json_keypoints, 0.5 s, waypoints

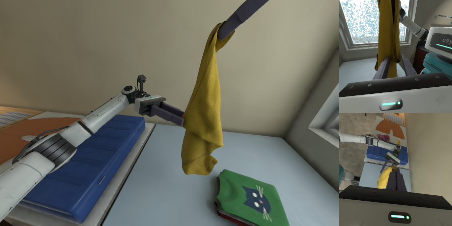R 492 -50 1389, 24 70 -68, 97 -11 23, 3. L 486 27 1152, -40 -91 -14, -91 38 18, 42. Base. Head 10 28. Camera 160 16 1346, 87 15 -47, 17 -98 0
{"right": {"points": [463.4, -133.9, 1470.5, 481.3, -49.0, 1386.8, 503.2, -51.5, 1392.1]}, "left": {"points": [534.5, 136.0, 1168.9, 457.9, 39.1, 1157.8, 514.7, 15.6, 1146.6]}, "base": [0.0, 0.0, 0.000], "head": [0.175, 0.487]}

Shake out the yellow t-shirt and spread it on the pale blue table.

{"right": {"points": [463.1, -134.1, 1470.7, 482.0, -49.3, 1387.4, 501.8, -51.5, 1392.1]}, "left": {"points": [533.6, 132.7, 1168.5, 473.0, 29.2, 1154.3, 497.8, 18.9, 1149.4]}, "head": [0.173, 0.489]}
